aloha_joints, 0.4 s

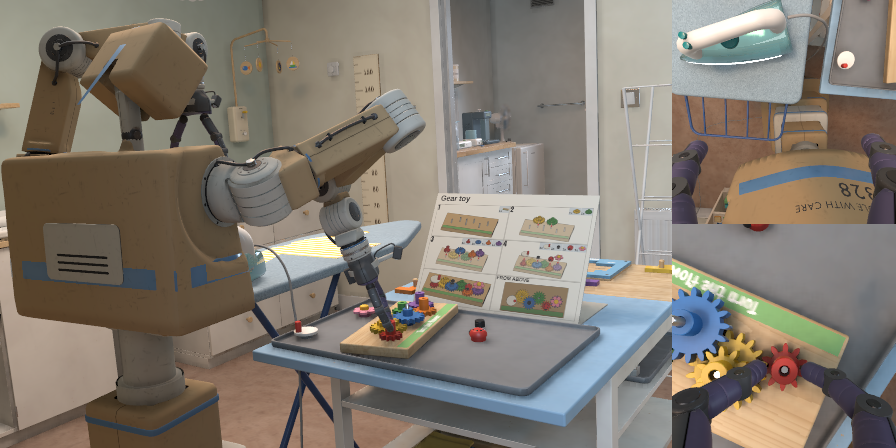R joints 118 30 -132 131 -73 -8 -22, 334 -343 65, 16 -31 -94, -90 -44 0, 28, tips 0 -23 145, 0 22 146. L joints 170 -2 -118 87 -63 79 -91, 276 69 413, 0 0 -100, 0 -100 0, 126, tips 0 75 146, 0 -74 147. Torso joints 439. Base. Camera -915 -992 489, 85 51 -15, 51 -86 -7
[2.964, -0.043, -2.067, 1.517, -1.099, 1.374, -1.595, 1.00, 0.000, 0.075, 0.146, 0.000, -0.074, 0.147, 2.063, 0.524, -2.308, 2.284, -1.277, -0.148, -0.384, 0.22, 0.000, -0.023, 0.145, 0.000, 0.022, 0.146, 0.439, 0.000, 0.000, 0.000]

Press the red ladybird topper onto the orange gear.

[2.964, -0.044, -2.067, 1.517, -1.099, 1.375, -1.594, 1.00, 0.000, 0.075, 0.146, 0.000, -0.074, 0.147, 2.097, 0.650, -2.324, 2.172, -1.252, -0.089, -0.587, 0.37, 0.000, -0.034, 0.146, 0.000, 0.033, 0.146, 0.439, 0.000, 0.000, 0.000]
